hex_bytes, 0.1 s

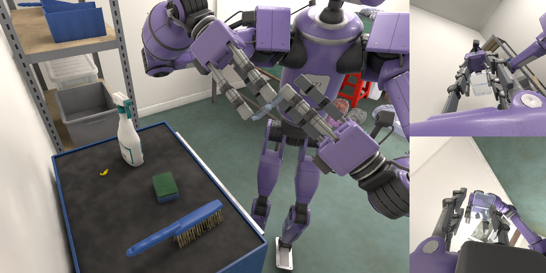R 107 267 468, 58 56 -60, 41 43 80, 62. L 169 254 460, -66 -46 59, 42 43 80, 46. Camera 680, 0 61 79, 100 0 0

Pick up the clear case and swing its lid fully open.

80080080080080080083F800800800800800800B57
